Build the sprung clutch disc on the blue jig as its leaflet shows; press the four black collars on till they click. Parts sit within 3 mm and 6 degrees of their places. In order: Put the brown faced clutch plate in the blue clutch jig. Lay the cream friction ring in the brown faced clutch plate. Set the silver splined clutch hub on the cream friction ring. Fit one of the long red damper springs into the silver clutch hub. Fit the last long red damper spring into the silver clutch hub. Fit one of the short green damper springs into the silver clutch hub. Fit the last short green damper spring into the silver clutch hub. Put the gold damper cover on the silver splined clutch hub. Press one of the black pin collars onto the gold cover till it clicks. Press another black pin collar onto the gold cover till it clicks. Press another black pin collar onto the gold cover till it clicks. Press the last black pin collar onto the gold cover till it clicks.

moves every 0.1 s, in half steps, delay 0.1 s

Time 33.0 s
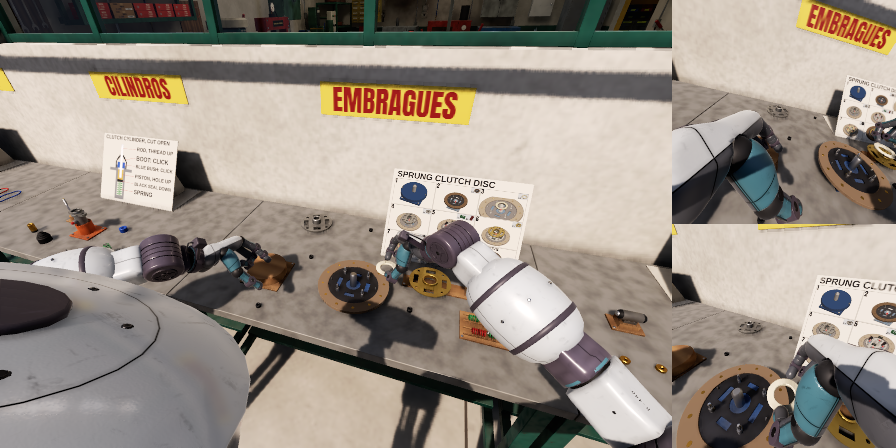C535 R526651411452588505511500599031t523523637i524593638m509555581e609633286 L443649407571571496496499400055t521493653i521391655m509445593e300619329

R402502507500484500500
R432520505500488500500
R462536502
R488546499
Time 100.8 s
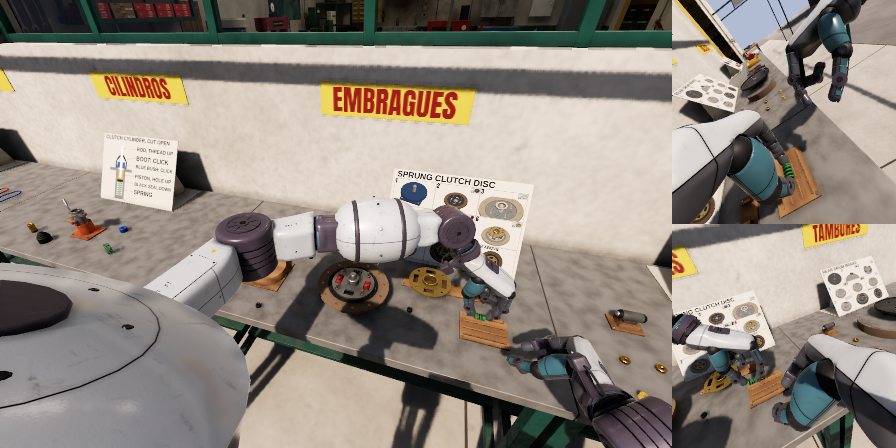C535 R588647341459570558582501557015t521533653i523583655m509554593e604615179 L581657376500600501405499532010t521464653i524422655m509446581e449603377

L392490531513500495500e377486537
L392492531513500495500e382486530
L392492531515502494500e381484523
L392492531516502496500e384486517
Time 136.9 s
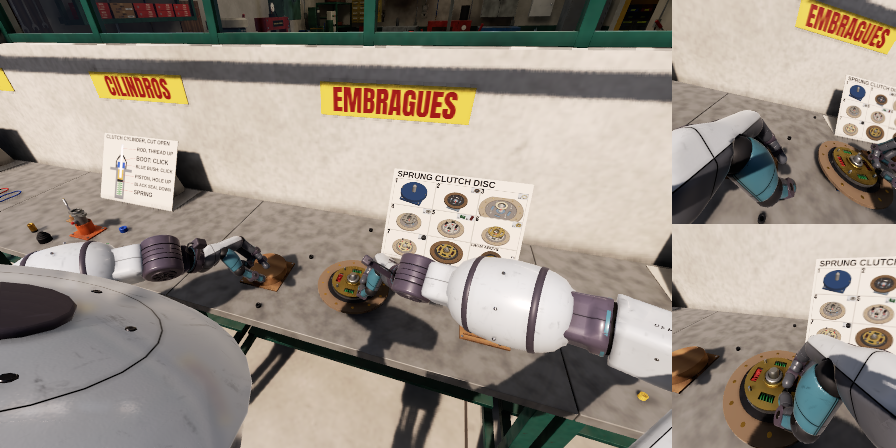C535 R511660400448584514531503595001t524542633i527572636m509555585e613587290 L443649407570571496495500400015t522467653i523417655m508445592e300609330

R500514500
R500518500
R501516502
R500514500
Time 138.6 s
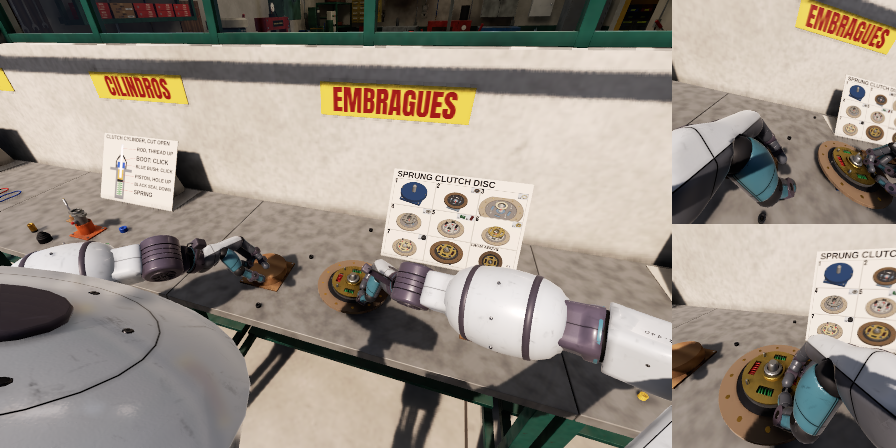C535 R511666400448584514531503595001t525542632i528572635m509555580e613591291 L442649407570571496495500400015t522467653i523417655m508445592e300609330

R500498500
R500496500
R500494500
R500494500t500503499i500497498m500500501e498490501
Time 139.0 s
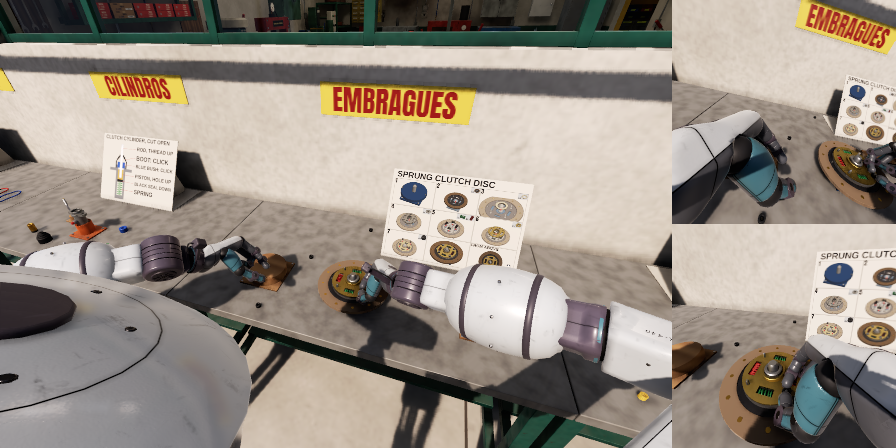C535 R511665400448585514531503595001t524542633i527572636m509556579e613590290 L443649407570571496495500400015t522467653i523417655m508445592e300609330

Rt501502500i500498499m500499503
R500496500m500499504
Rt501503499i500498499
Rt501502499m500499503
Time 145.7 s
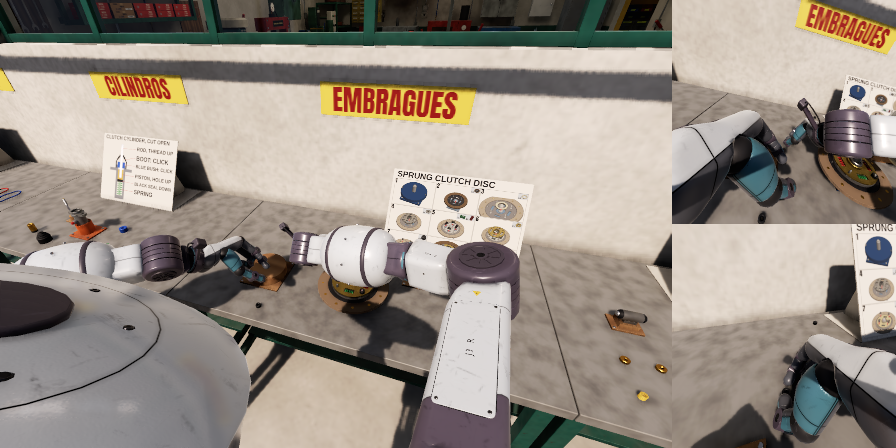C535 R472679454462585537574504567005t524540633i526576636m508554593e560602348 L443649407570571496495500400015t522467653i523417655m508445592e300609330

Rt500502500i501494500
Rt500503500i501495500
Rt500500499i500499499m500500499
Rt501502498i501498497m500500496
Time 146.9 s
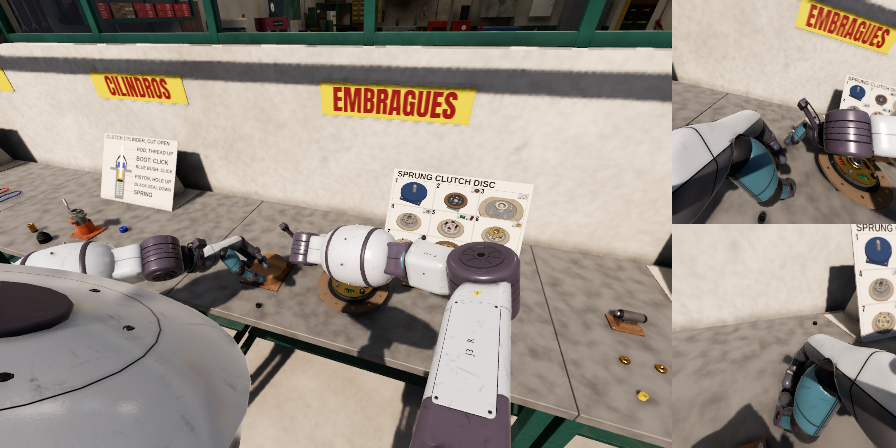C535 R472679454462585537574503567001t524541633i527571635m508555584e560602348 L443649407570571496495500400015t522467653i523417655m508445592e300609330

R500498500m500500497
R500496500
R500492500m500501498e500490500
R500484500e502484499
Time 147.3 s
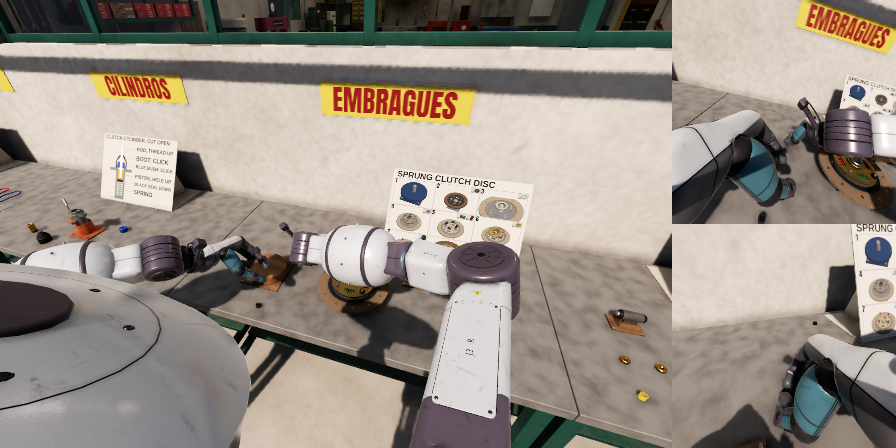C535 R472679454462585537574504567001t524541633i527571636m508555580e560602347 L443649407570571496495500400015t522467653i523417655m508445592e300609330

R500474500e504482498
R500462500e505478497
R500446500e507470496
R500432500e507458496
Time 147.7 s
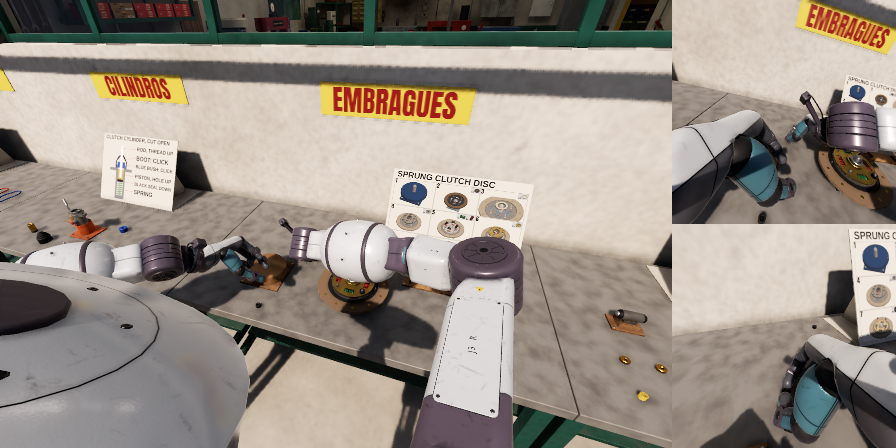C535 R472674454462585537574504567001t524541633i527571636m508555579e560599347 L443649407570571496495500400015t522467653i523417655m508445592e300609330

R502424499e507456496
R506420494e517454489
R513418486500496500500e528454480
R530426468500492500500e548456467
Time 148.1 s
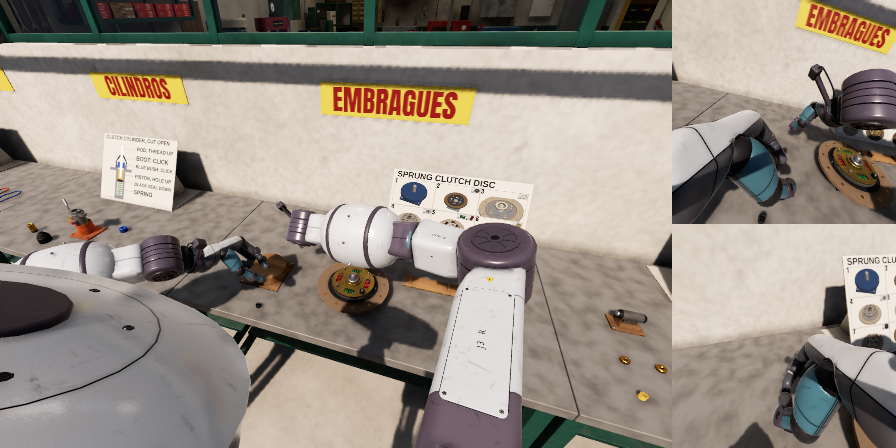C535 R472659453462585537574503567001t524541633i527571636m508555579e562591346 L442649407570571496495500400015t522467653i523417655m508445592e300609330

R549440451500488500500e571464450
R563462436498484501500e585478438
R572474427498480501500e595484424 Le500498500
R577494420497478499500e596496417
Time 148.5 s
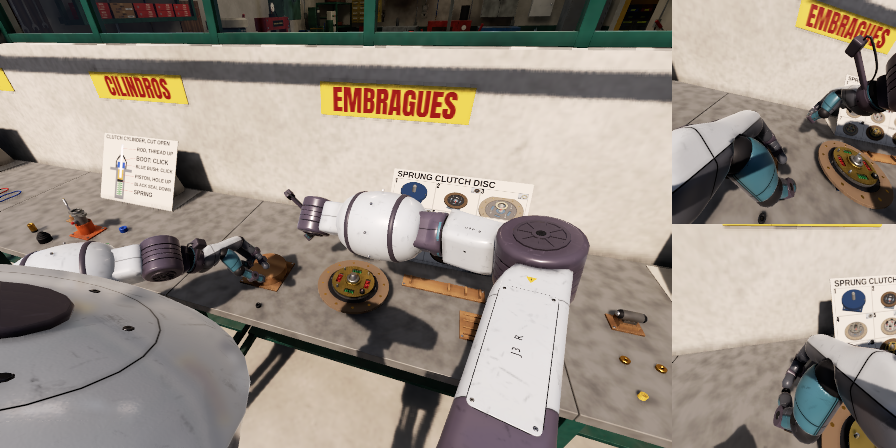C535 R480646445460584535569503572001t524541633i527571636m508556579e575583337 L442649407570571496495500400015t522466653i523417655m508445592e299610330

R576496422500478500500e594494409
R568518427498482501500
R556522443498486501500
R535540460498490501500
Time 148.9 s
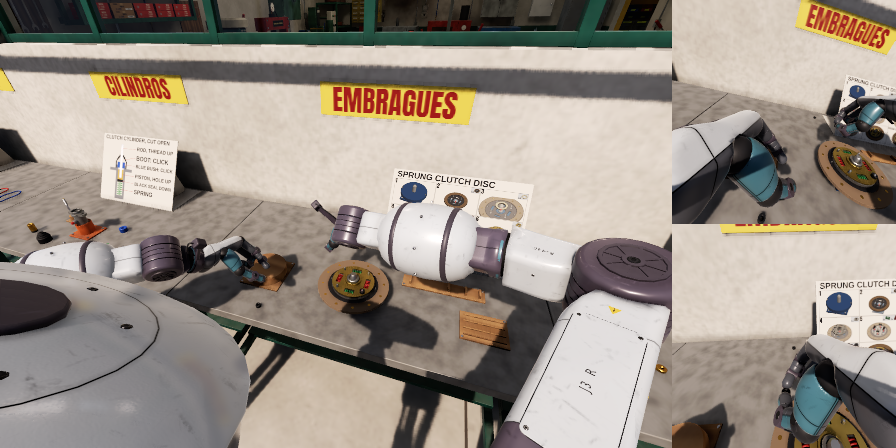C535 R495646429455584530559503581001t524541633i527571636m508556579e593582320 L443648407571571497495500400015t522466653i523417655m508445592e300608330

R521544480498492501500e524522473
R508548493e506522494
R504544498e499520503
R500538500e499518503
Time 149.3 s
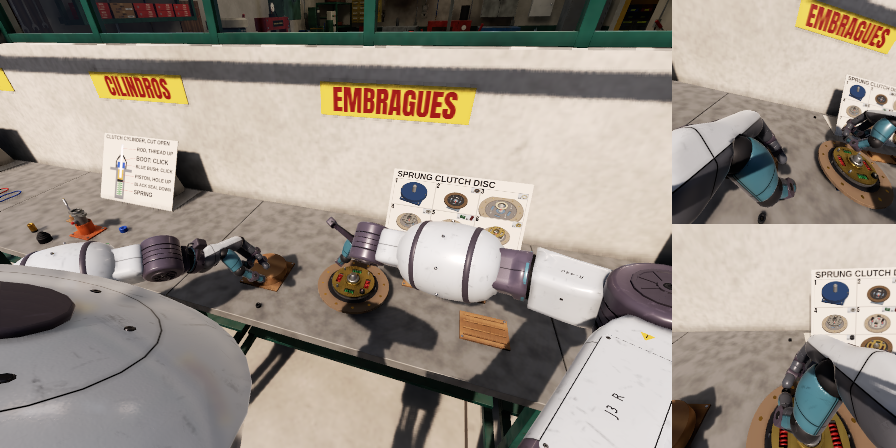C535 R500654423454585526554504584001t524541633i527571636m508556579e599587314 L443649407570571496495500400015t522467653i523417655m508445592e300609330

R501534497e499516503
R500520500
hold
hold
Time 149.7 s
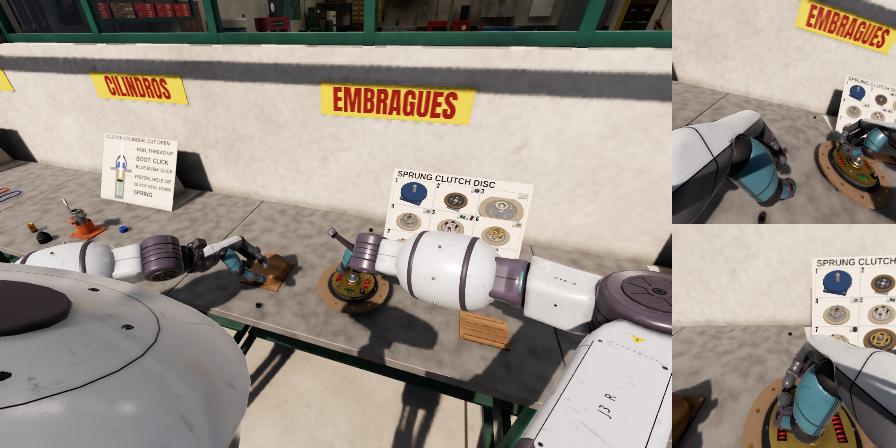C535 R500661423453585526554504584001t524541633i527571636m508556579e598591315 L443649407570571496495500400015t522467653i523417655m508445592e300609330

hold
hold
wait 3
R500502500502500504500
R500506500503500505500
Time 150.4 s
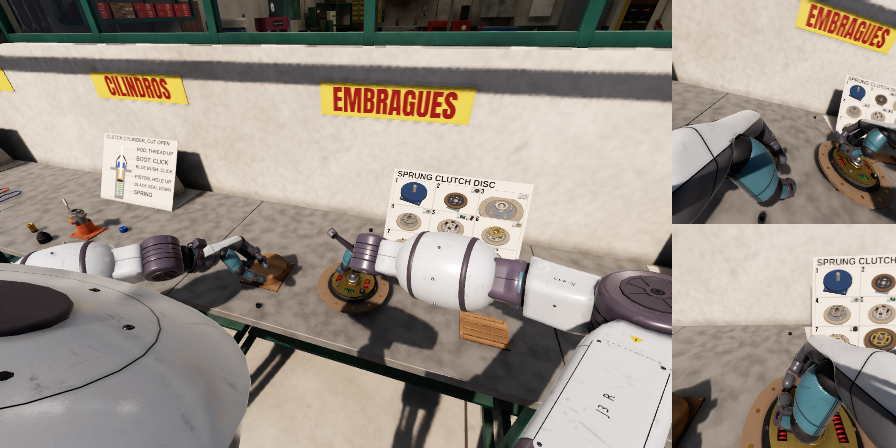C535 R500661423453585526554504584001t524541633i527571636m508556579e598591315 L443649407570571496495500400015t522467653i523417655m508445592e300609330

R502512499
R500516500502500504500
R500518500
R500516500
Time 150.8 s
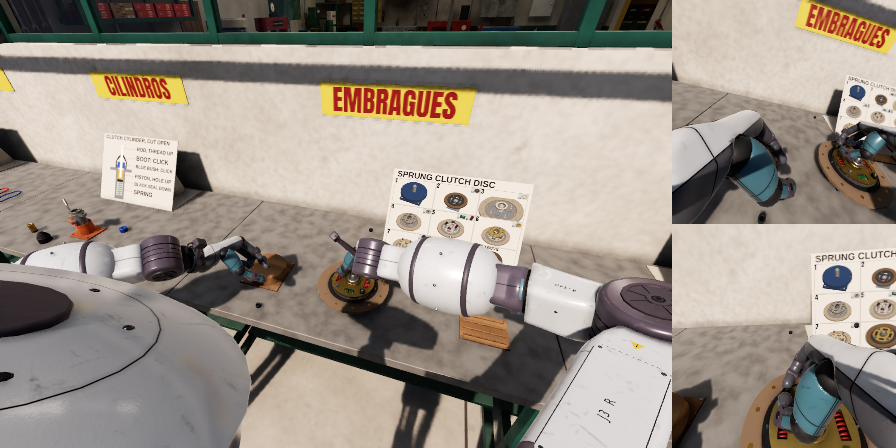C535 R500663423451583527554504584001t524542633i527571636m508556579e599593314 L443649407570571496495500400015t522467653i523417655m508445592e300609330

R500514500
R500516500
R500516500
R500518500
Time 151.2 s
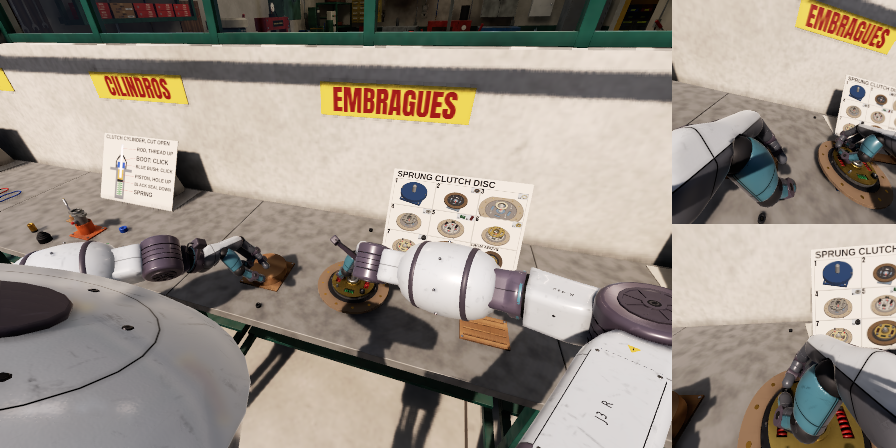C535 R500665424451582528554504584001t524541633i527571635m508556579e599595314 L443649407570571496495500400015t522466653i523417655m508445592e300609330

hold
R500514500
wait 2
R499510498e496496505
R499506498
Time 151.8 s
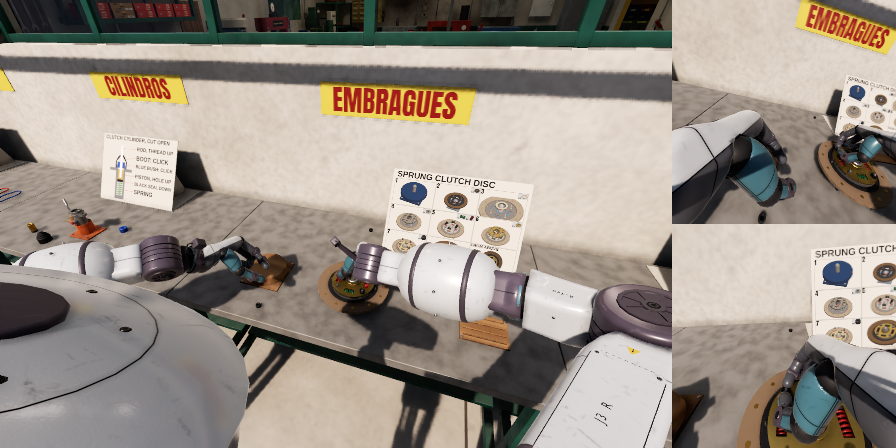C535 R500666424451582528554504584002t525541633i527571635m508556579e599596314 L442649407570571496495500400015t522467653i523417655m508445592e300609330

R500502500
R500498500
R500494500
R500492500
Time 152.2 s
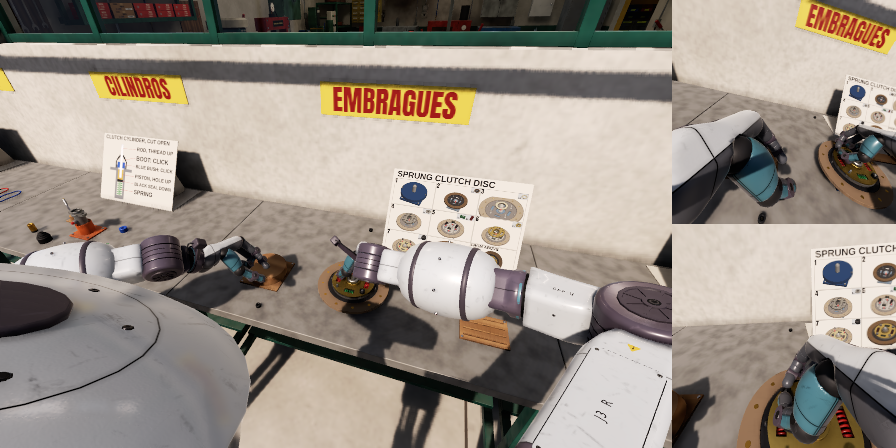C535 R500665423451583527554504584001t525542633i527571635m508556579e599595314 L443649407570571496495500400015t522467653i523417655m508445592e300609330

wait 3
Rt500502499i500497499
Rt501500500i500499500
Rt500499500i500501500
hold
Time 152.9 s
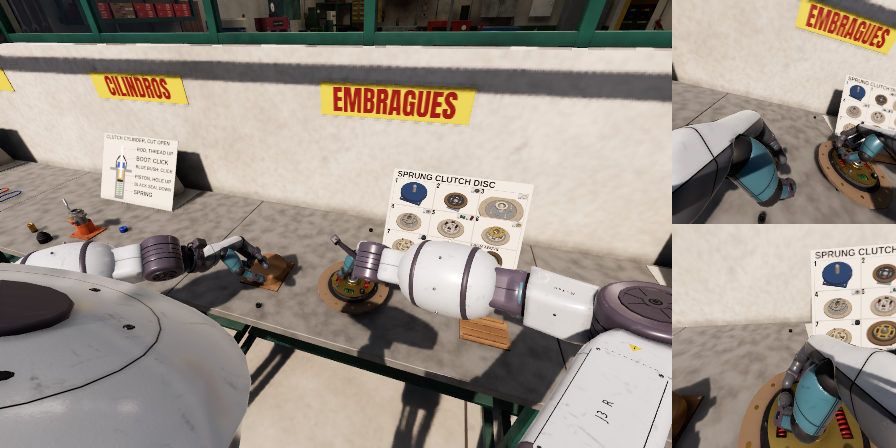C535 R500665423451583527554504584001t524541633i527571636m508556579e599595314 L443649407570571496495500400015t522466653i523417655m508445592e300609330

Rt500498500i500502500
Rt500496500i499506500m500499505
Ri499506500m500498509
Rt500498500m500498509
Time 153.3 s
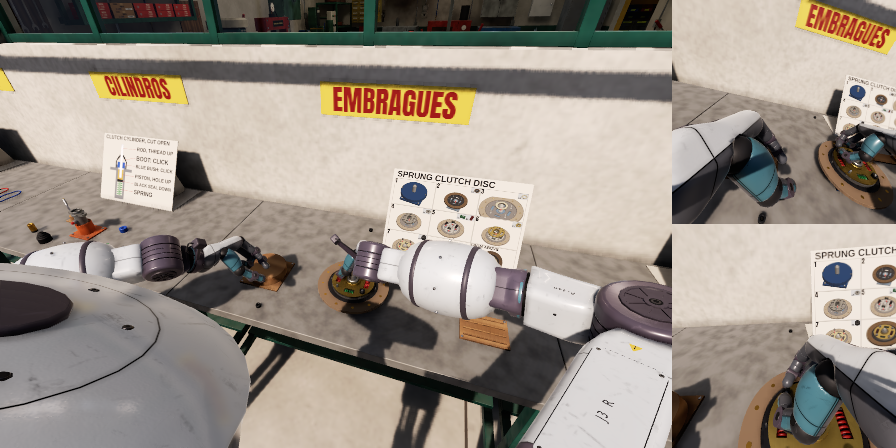C535 R500664423451583527554504584004t524540633i527574636m508555580e599594314 L442649407570571496495500400015t522466653i523417655m508445592e300609330

Rm500500508
Rm500501505
Rm500501504
hold
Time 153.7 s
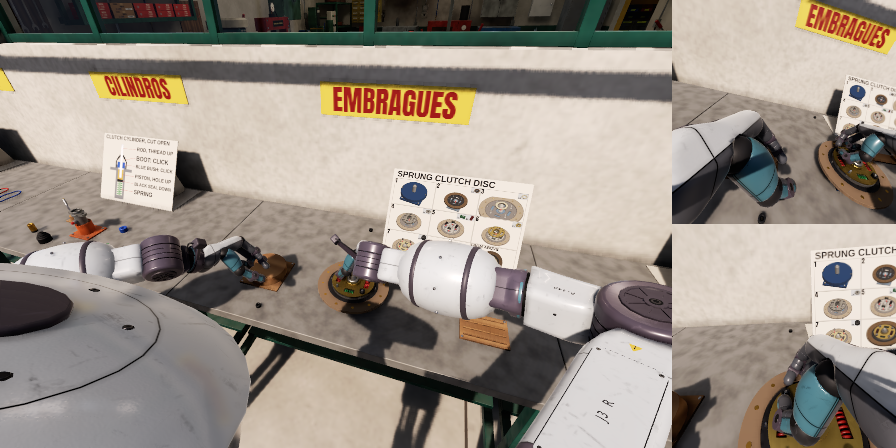C535 R500665423451583527554504584008t524538633i526578636m508554591e599594314 L443649407570571496495500400015t522467653i523417655m508445592e300609330

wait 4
Lt499501501i499498501
Lt499511502i499486502
Lt499528502i498472502
Lt500536500i499460498
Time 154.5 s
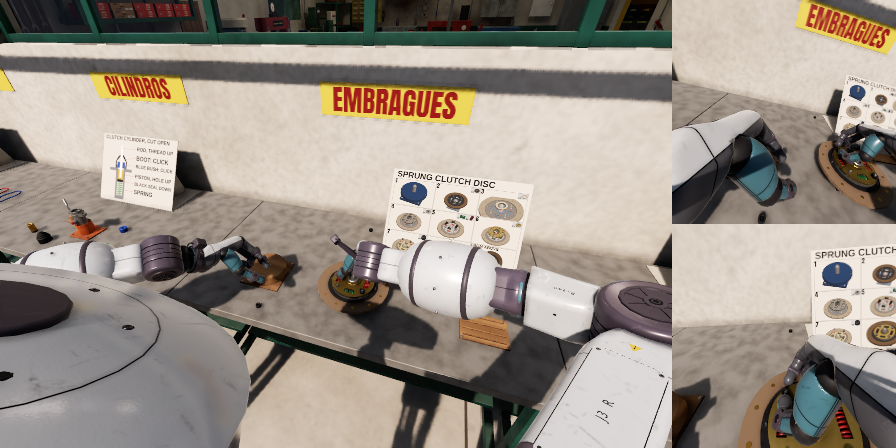C535 R500665423451583527554504584008t524538633i526578636m508554593e599594314 L443649407570571496495500400024t521472655i522410656m508445593e300609330

Lt501536497
Lt501524496i501480496
hold
Li500496499
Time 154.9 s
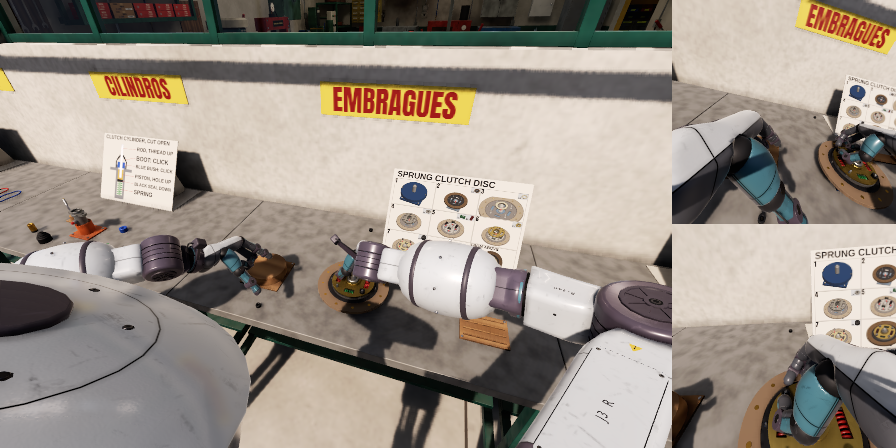C535 R500665423451583527554504584008t524538633i526578636m508554593e599594314 L443649407570571496495500400082t522511653i522372653m508445593e300609330

hold
R500496500 L498504496498498501500t500493501i500503501
R500486500 L494508494499492503500t500489502i500506502
R499468498 L491518487498484508500t500487501i500509501
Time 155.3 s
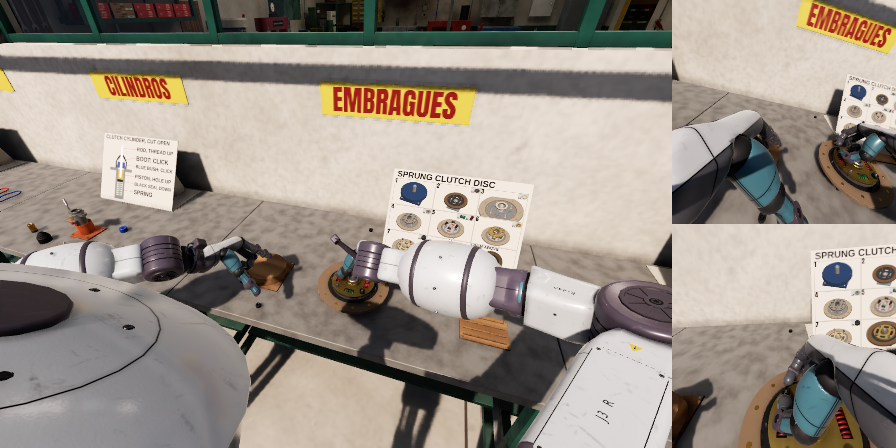C535 R500664423451583527554504584008t524538633i526578636m508554593e599594314 L442649407570571497496499400081t522510653i522373654m508445593e300609330

R501446497e503468494 L486528478498476513500t500488500i500510501
R515440485e516462475 L481538474497470515500t499490500i499510500
R538448461504502503500e533476448 L479542470495466516500t499490500i499510500
R560468438505502504500e553490417 L481544469495464516500t500491499i500510500
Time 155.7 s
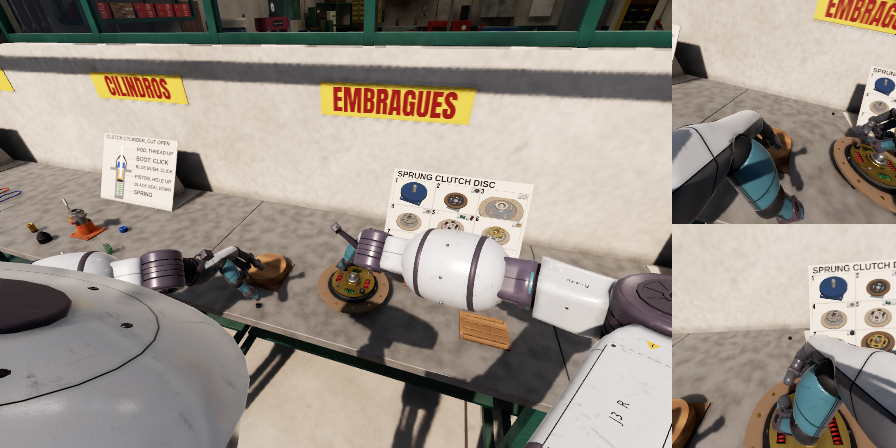C535 R502654422451583528554504584008t524538633i526578636m508554593e601589312 L438656403564577507514498401060t522495653i521385655m508445593e300611330

R573486424504502507500e560506397 L483546468495464516500t500490494i500510498
R576490422506502506500e561512385 L486548474495468516500t502489487i501510492
R577498420506502506500e553514383 L489558479497472515500t502490483i502510487
R574498419504502507500 L495560487497480511500t502493486i503509483
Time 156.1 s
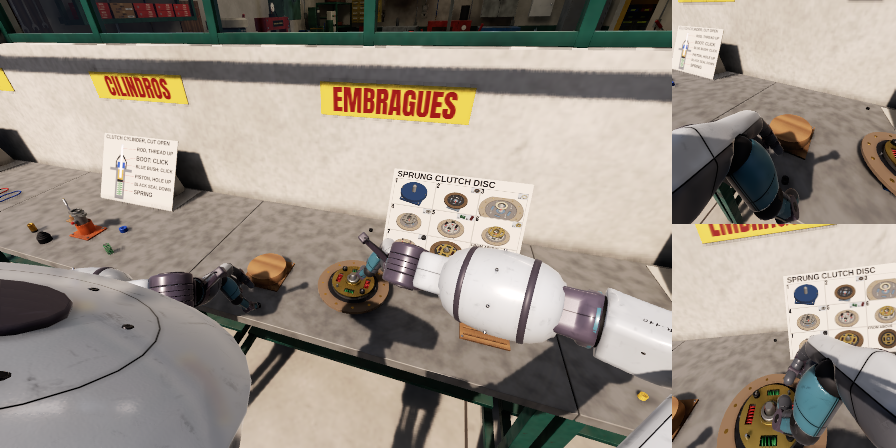C535 R516650407448579532556502583008t524538633i526578636m508554593e612589293 L434665398553583518536497407038t523481645i522400650m508445593e303615334

R575498421504502507500 L502554495t501494491i503509487
R575494421506502506500 L505534502t501492496i502509493
R577498420506502506500e527510365 L504520500499500503500t500490498i501510498
R577498420504502507500 Li500505500
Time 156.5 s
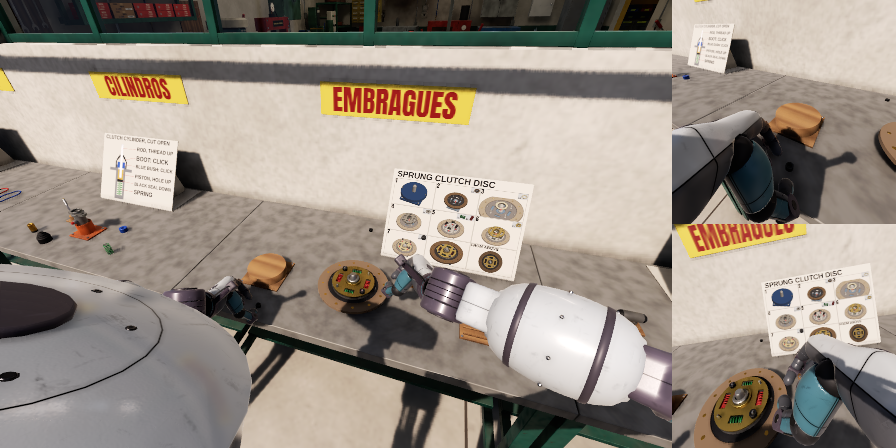C535 R531650391446576536557502582008t524538633i526578636m508554593e621593267 L434674397549585520542497410024t524472633i525412635m508445593e307622337

R575496421504502507500 L500500500t500495500i501505500
R572498423503502505500 Lt500499500i500504500
R568498427505502504500
R556498440505502504500 Lt500499500i500502500
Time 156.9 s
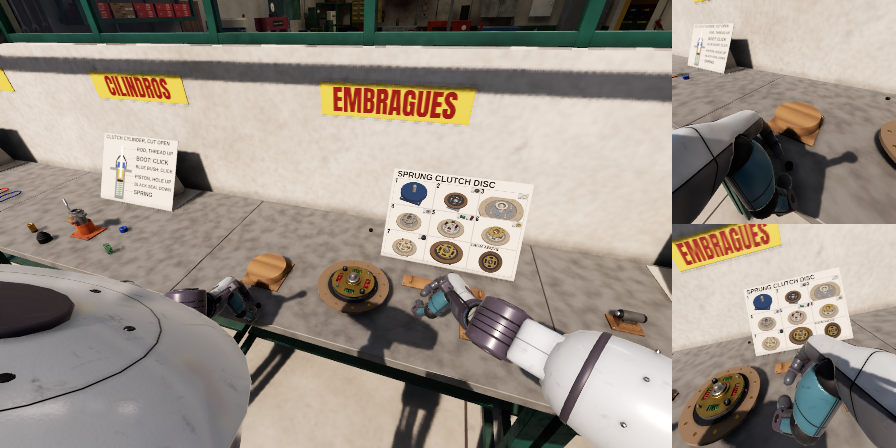C535 R546649376443572540558501581008t524538633i526578636m508554593e623596239 L434675397548585520542497409014t524466633i526418635m508445593e307622338

R541502458 Lt500502500
R523502476501500502500 Lt500499499i500503499m501500498
Lt500499500i500500501m501500500
Lt500499500i500501500
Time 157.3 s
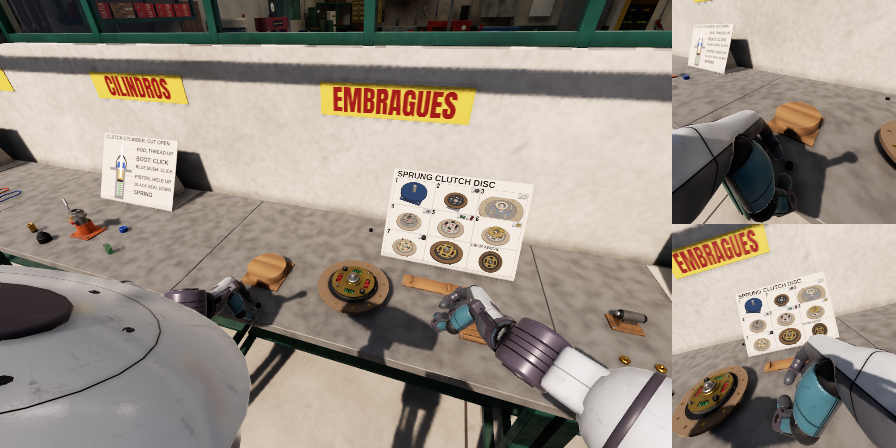C535 R553649368442570542559501581008t524538633i526578636m508554593e622598223 L434675397548585520542497409013t524466633i526420635m508445592e307622338

Lt500497499i500502499m500500498
Lt500499500i500499500m500500501
hold
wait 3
L505504509
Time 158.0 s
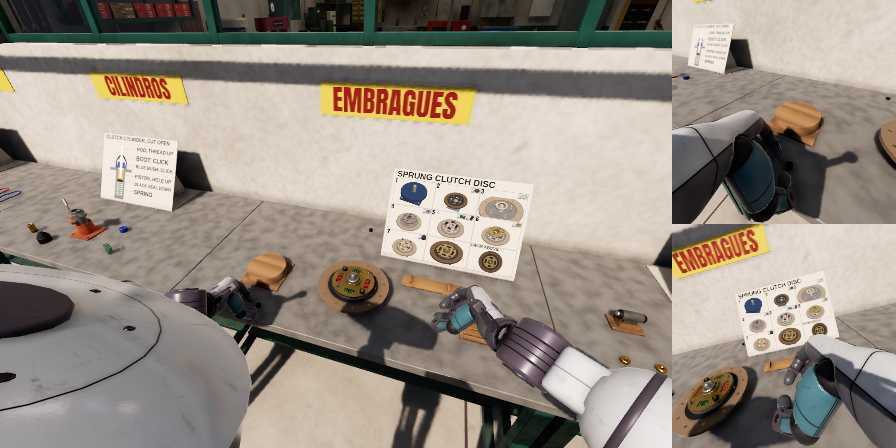C535 R553649368442570542559501581008t524538633i526578636m508554593e622598222 L434675397548585520542497409012t524464633i526419635m509445593e307622338

L510508519
L512514523
L510516519e514506513
L508516511e510504510
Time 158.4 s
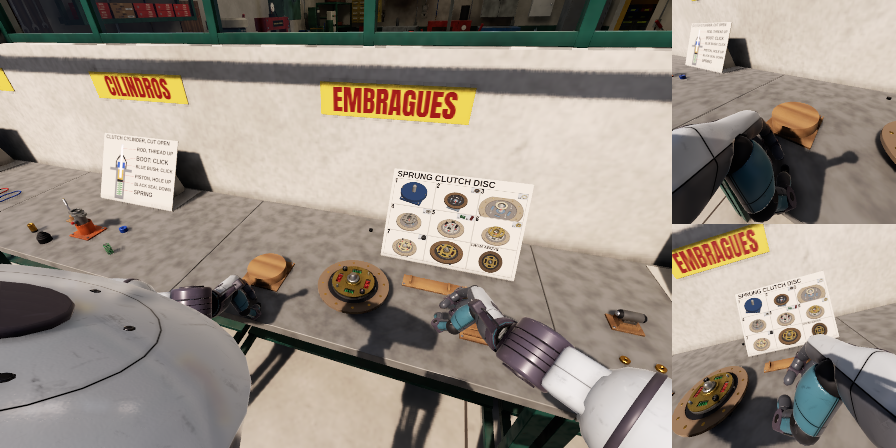C535 R553649368442570542559501581008t524538633i526578636m508554593e622598222 L436677400548585520542497410012t524464633i526419635m509445593e309623339

L506514506
hold
L500504500
hold
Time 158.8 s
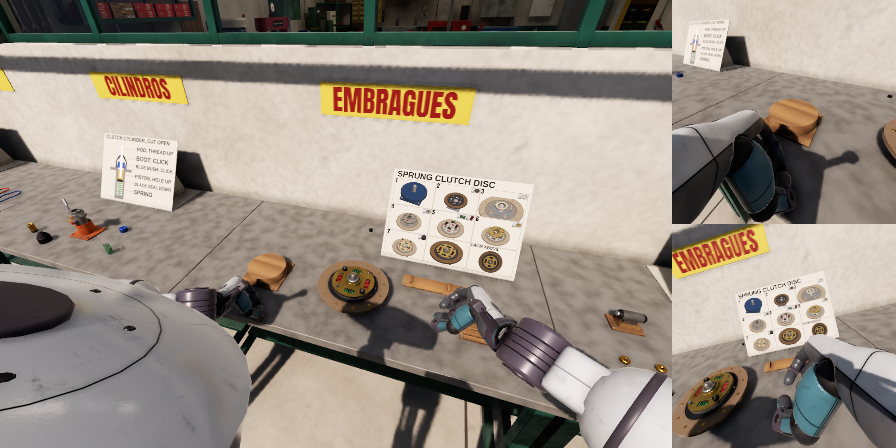C535 R553649368442570542559501581008t524538633i526578636m508554593e622598222 L437679402548585520542497409012t524464633i526419635m509445593e310624341

hold
Lt500497500i500504500
Lt500496500i501505500
Li501505500
Lt500497500i501505500
Li500505500
Lt500498500i500505500
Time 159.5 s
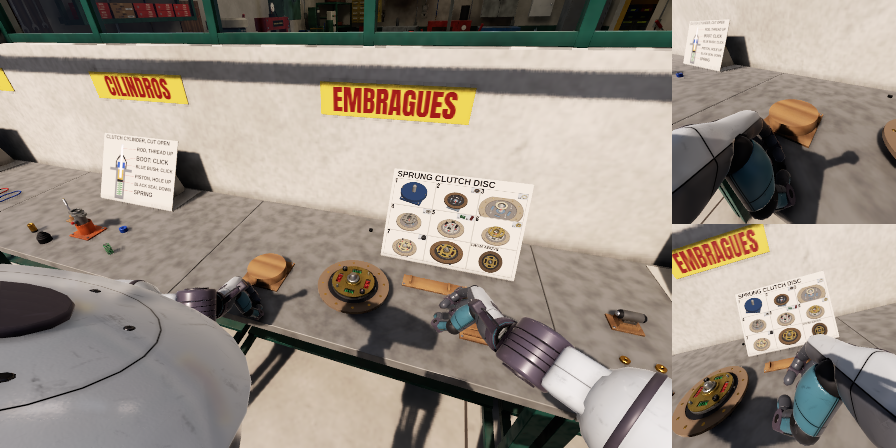C535 R553649368442570542559501581008t524538633i526578636m508554593e622598222 L437679402548585520542497409005t524461633i527425635m509445593e310624341

Lt500497500i500505500
Lt500501500i500501500
Lt500499499i500502498m500500498
Lt500498498m500501496
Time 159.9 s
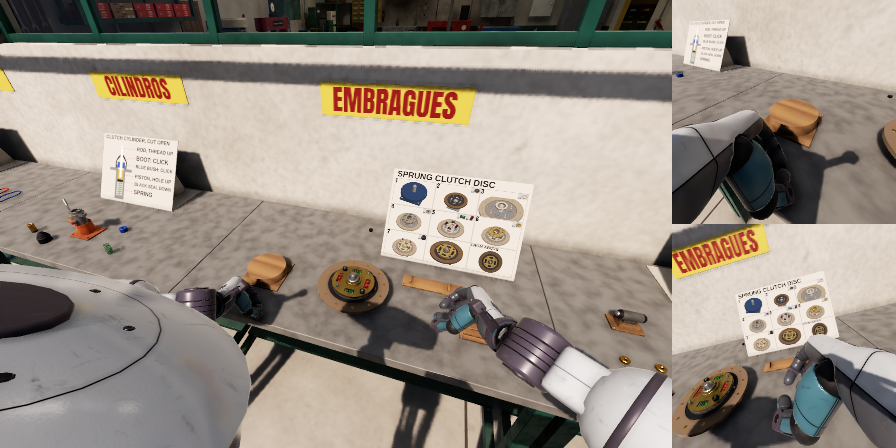C535 R553649368442570542559501581008t524538633i526578636m508554593e622598222 L437679402548585520542497409003t524460633i527429636m509445593e310624341

Li500502498
Lt501496499i501504499m500500496
Lm500500496
Lm500500496
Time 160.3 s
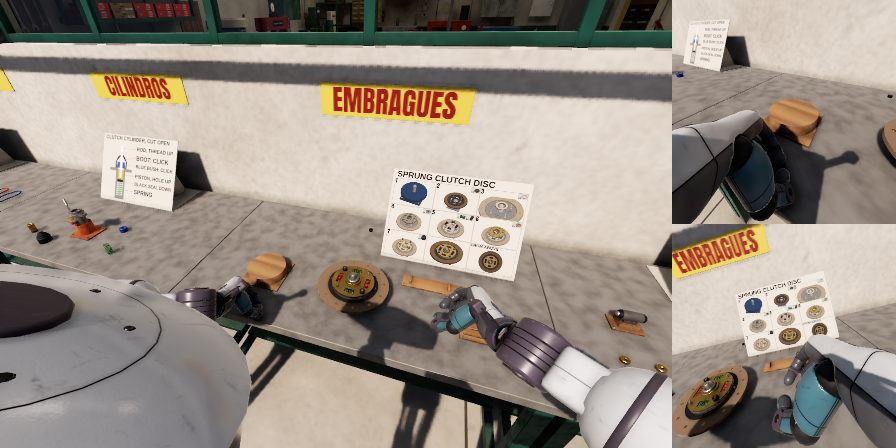C535 R553649368442570542559501581008t524538633i526578636m508554593e622598222 L437679402548585520542497410001t524459632i527429635m509446588e310624341

Lt500496499m500500496
Lm500500496
Lm500500496
L500498500
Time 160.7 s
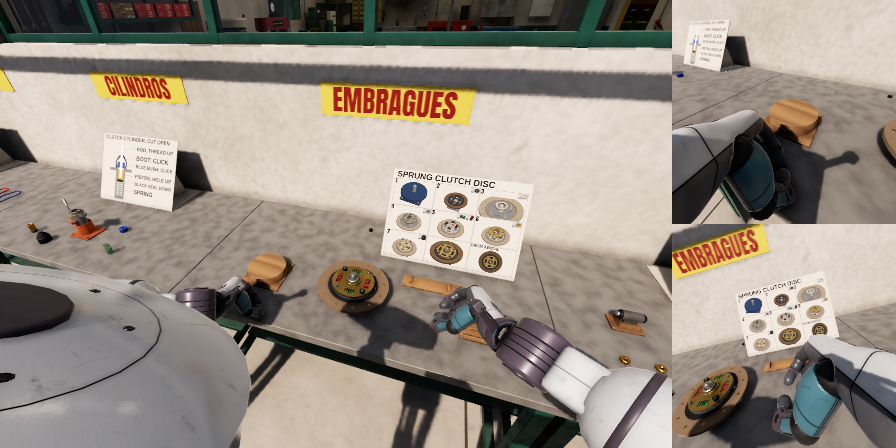C535 R553649368442570542559501581008t524538633i526578636m508554593e622598222 L437679402548585520542497409001t524459633i528429636m509446583e310624341

L500494500m500499497
L501492502
L501486502
L500478500
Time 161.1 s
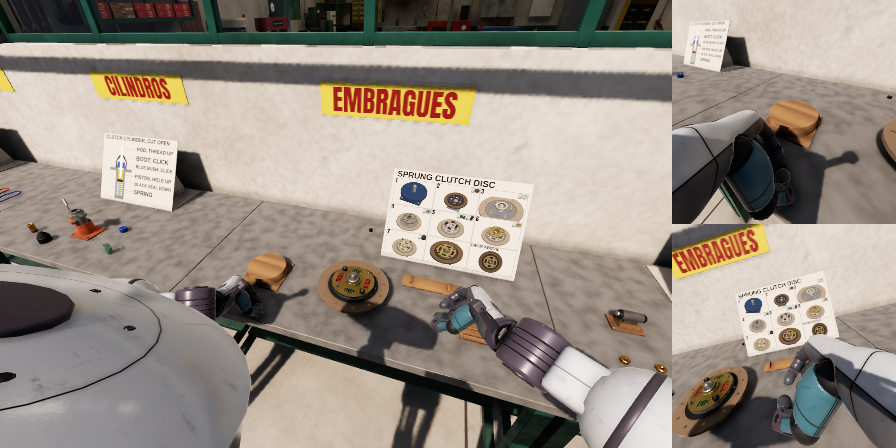C535 R553649368442570542559501581008t524538633i526578636m508554593e622598222 L437678402548585520542497410002t524459633i527429636m509445580e310624341

L500460500
L500446500
L500434500e498472505
L502426499e498466508
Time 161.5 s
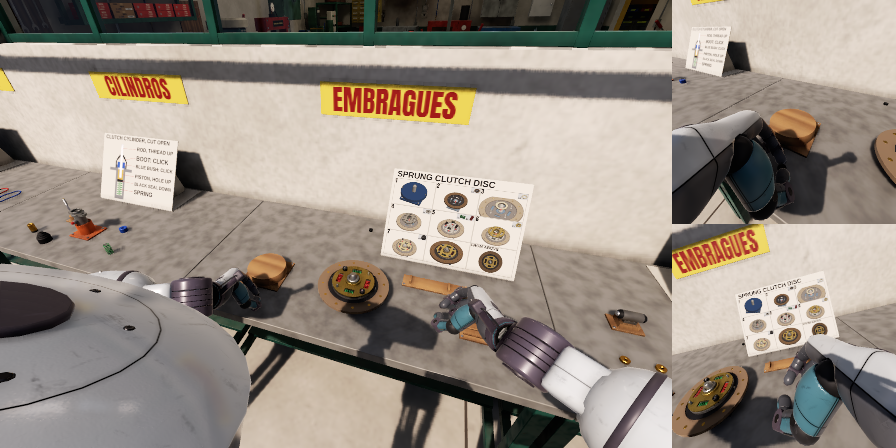C535 R553649368442570542559501581008t524538633i526578636m508554593e622598222 L437669402548585520543497410002t524459633i527429636m509445580e310622341

L500420500e500466509
L500420500e503472510
L504418500e505472513
L510418501e510470519
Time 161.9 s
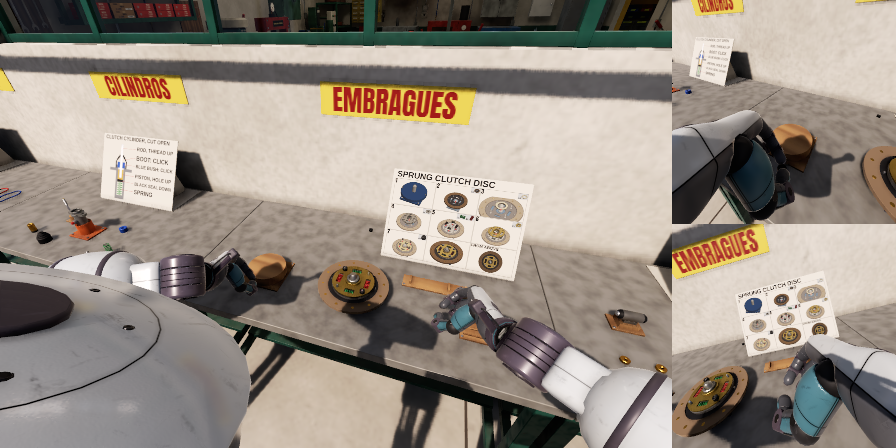C535 R553649368442570542559501581008t524538633i526578636m508554593e622598222 L437653402548585521543498410002t524459633i527429636m509445580e310615343

L520420503
L531420504
L552428504
L569438506e575486571
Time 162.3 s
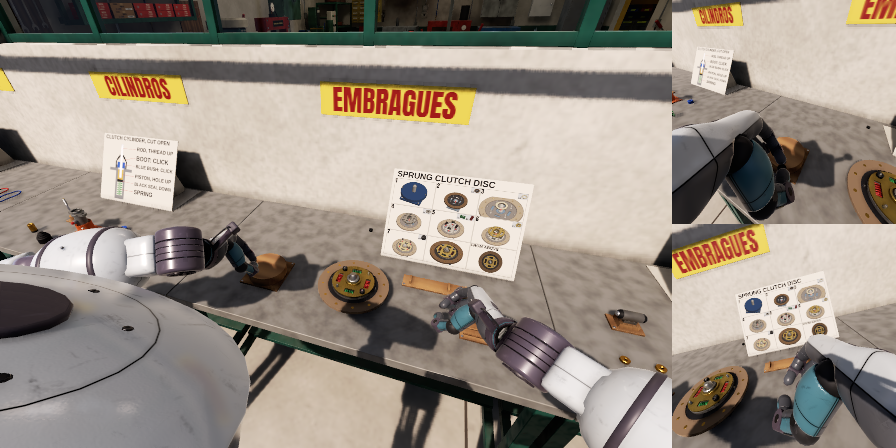C535 R553649368442570542559501581008t524538633i526578636m508554593e622598222 L442637402549585520542497410002t524459633i527429636m509445580e313610348

L586454508e586490579
L596466510e600492580
L605484509e612502578
L608490510e610504570
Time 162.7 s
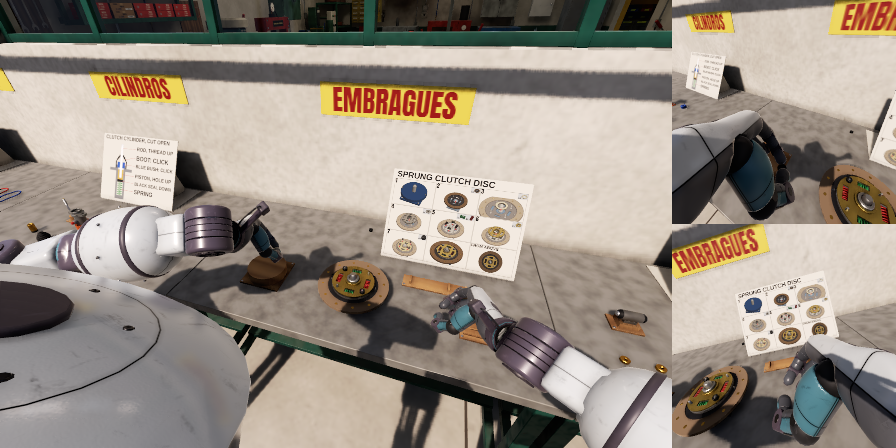C535 R553649368442570542559501581008t524538633i526578636m508554593e622598222 L459628404548585520542497409002t524459633i527429636m509445580e330608363

L605500509e612506560
L598508509e599506549
L588516507e593510538
L578524506e577514529
